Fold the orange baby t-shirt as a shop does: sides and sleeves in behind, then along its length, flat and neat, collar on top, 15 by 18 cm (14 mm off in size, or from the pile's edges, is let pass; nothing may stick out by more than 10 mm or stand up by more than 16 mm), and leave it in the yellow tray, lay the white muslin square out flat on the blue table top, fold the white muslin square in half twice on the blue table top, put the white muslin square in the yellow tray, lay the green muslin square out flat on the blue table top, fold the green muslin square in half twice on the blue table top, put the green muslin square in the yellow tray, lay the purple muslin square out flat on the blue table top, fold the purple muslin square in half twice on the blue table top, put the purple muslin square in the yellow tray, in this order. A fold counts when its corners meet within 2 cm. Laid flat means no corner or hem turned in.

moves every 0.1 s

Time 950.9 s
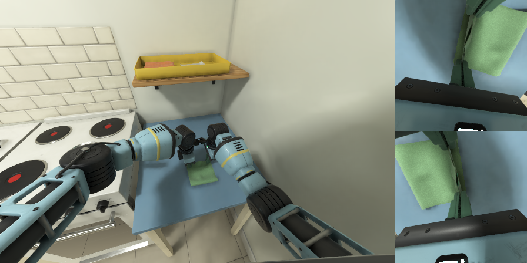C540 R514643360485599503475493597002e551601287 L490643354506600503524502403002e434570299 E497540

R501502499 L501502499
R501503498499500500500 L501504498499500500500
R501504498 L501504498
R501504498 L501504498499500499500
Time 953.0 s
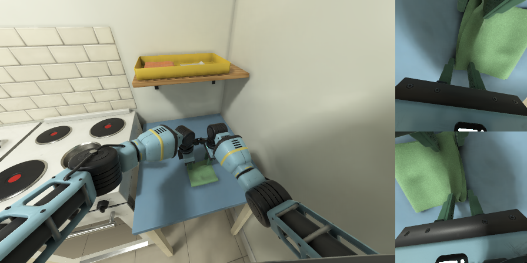C540 R514645362485599502475495597029e550598290 L490646356507600501524500403030e438572298 E497540

R500492502502500500500 L499492503
R500490501502500500500 L500489502
R500487502502500501500 L500487501e496489503
R500487501502500501500 L500487501
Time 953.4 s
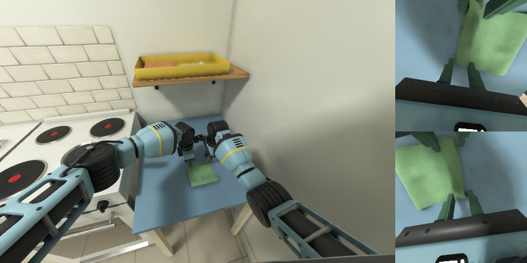C540 R513641363484599504475492597029e551598289 L490642357507600502524500403030e437569299 E497540

R500488501 L499488501
R500491501502500500500 L500490500
R500495501 L500495500
R500499500
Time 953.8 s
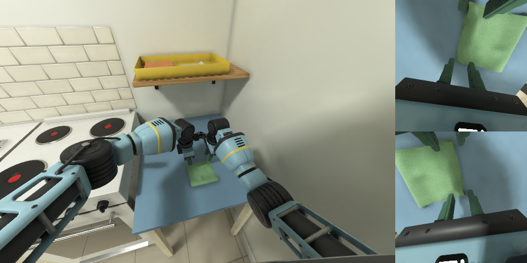C540 R513637363484598507476489596029e551599289 L489638357507600502524500403030e436567300 E497540

hold
hold
hold
hold
L500500500
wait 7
R501500495500500500503 L501499498502500500500
R501500491501500500504 L502499495505500500503
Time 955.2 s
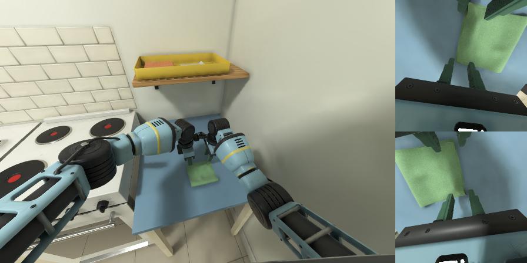C540 R514637362484598507476489596033e552599289 L490638356507600504524502403030e435566300 E497540

R502500487502500501500 L502498493507500500500
R502500484502500501504 L503498490509500500504
R504502482504500501500 L504500486510500500500
R505504482507500502503 L505502483510500501504
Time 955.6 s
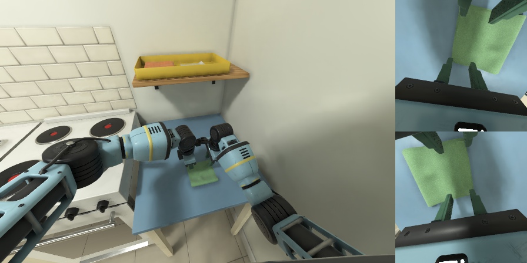C540 R514637356483598511476485596037e555606282 L491637352506599515524513404036e427565300 E497540

R505507483507500502500 L505505482509500502500
R503509486506500502500e506519477 L505509482507500502500
R502513491505500501500 L503514487505500501500
R501515495503500500504 L501516493503500501504
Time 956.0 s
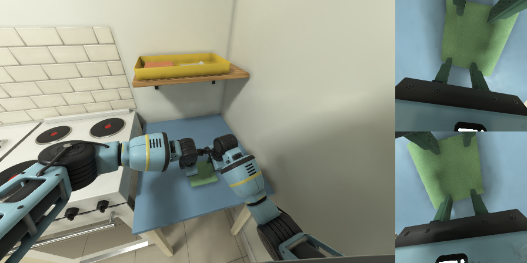C540 R516642349480596521476475594044e558615273 L493642345504596527524525406044e424567299 E497540

R501515498501500500500 L500515497
R500513498 L501513498
R500508499 L501508499
L500503500
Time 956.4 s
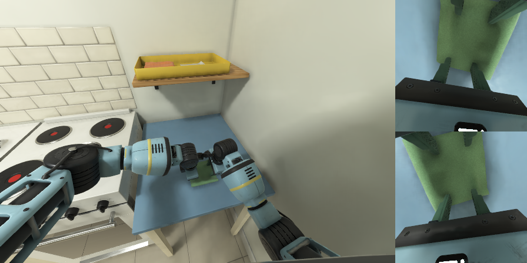C540 R516646349480596521476474594044e559617271 L493646345504596527524526406044e425569298 E497540

R500502500 Le501498501
hold
hold
R501501497501500500500 L501502497501500500500
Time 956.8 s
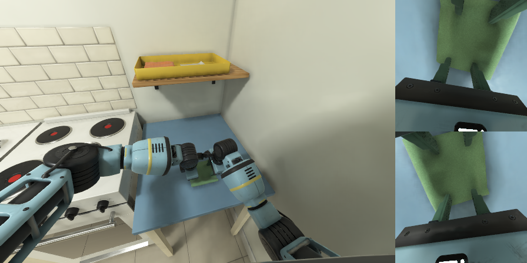C540 R516646349480596522476474594044e559616271 L493646345504596527524526406044e425568299 E497540

R501501494502500501503 L502502494502500500503
R502500492503500501500 L502501491503500501500
R503500491503500501503 L502501490504500501500
R504501489504500501500 L503501488504500501500
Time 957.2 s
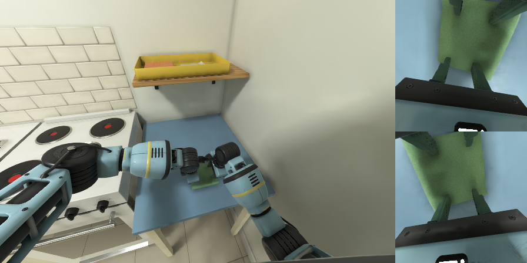C540 R517646345479594526476470592047e561619267 L494645341503595532524531408046e424568298 E497540

R504501488505500501500 L503501487504500501503
R504500486505500501500 L503501485505500502500
R504500485505500501504 L503501484506500502503
R504500484506500502500 L504500483506500502500
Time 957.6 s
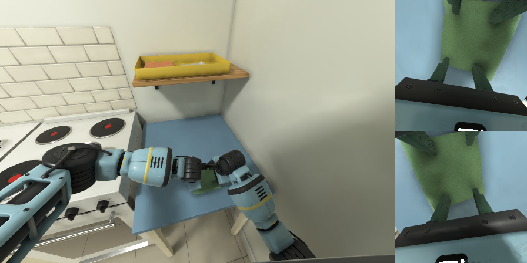C540 R519645339477592533477462590051e565623259 L496644335501592540523538411051e424569298 E497540

R504500483506500502500 L504501483506500502500
R505500483506500501500 L504500483506500502500
R505500483507500501504 L504500482506500502504e506501500
R505500482507500502500e509507471 L505500481507500502500e508501500
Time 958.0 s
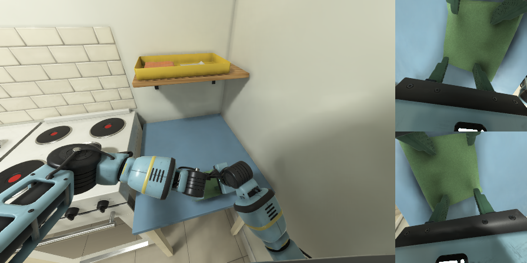C540 R520644333476588541478454586054e569626249 L497644329499588547522546414054e426569298 E497540

R505500482507500502500e508507471 L505500481507500502500
R505500482506500502503 L504500482507500502500
R505500483506500502504 L504500483507500502504
R505501484506500501500 L504500483506500502500
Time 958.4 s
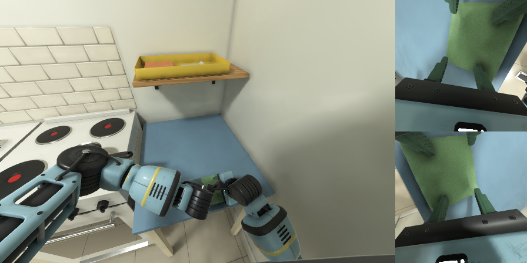C540 R522643325472582551479444580057e573629238 L499643321497582557521556420057e429571298 E497540

R504501484506500501503 L504501484506500502503
R504501485505500502500 L503501485505500502500
R504502486505500501500 L503501486505500502500
R504502488505501501500 L503501487504500501500
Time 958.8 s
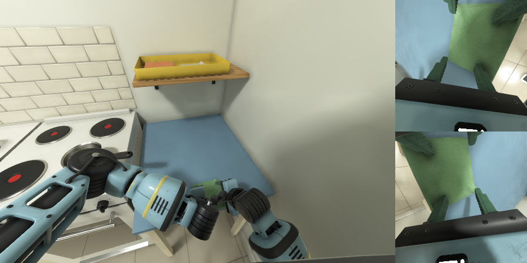C540 R524642320471577557480437576059e578629228 L501642315495578563519562424059e434573298 E497540

R503502489504500501503 L502501488504500501503
R503502490503500501500 L501501490503500501500
R502502492 L502502492502500501500
R502503495501500500500 L501502496501500501500
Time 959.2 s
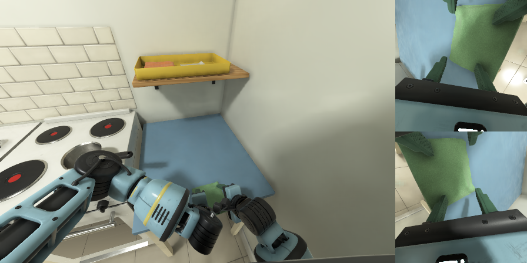C540 R525641316470574561482433572061e580629222 L502641311494574567519566428061e436575298 E497540

hold
hold
hold
R501499500 L500499499
R501495499 L500494499500500501500e502494502
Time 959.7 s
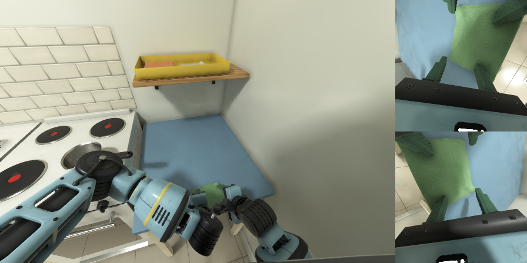C540 R525641315470573561481433572062e581629221 L502641311494574567519567428062e437575297 E497540

R501491499 L500490499501500501500e503492502
R501489498501500501500 L501489497
R501491495 L501492495502500500500
R502495493502500500500 L502495493
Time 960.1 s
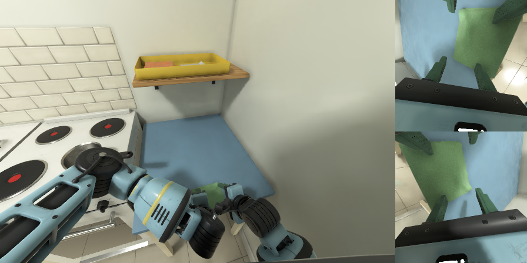C540 R525638314470573561482432571062e581628221 L502638310493573568518568429062e438573298 E497540

R503497489503500500500 L503497489502500501500
R504498485503500501500e504497478 L504498485503500501500
R504498483503500501500e505496475 L504499483504500501500
R504500483504500501500e508495475 L504501482504500501500
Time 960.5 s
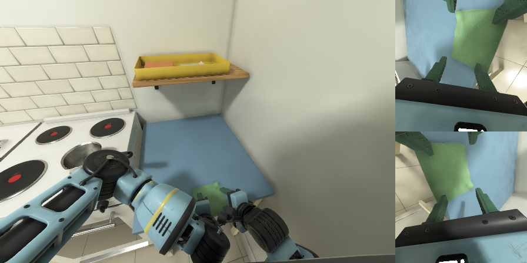C540 R526636309469570564483429569062e583627213 L503636305493570571518571431062e442575297 E497540

R504506483504500501500e510493474 L504505483503500501500
R504511484504500501496e510491473 L504510484503500501496
R503513487504500501500 L503513488504500501500
R503516490503500501495 L503515491504500501494
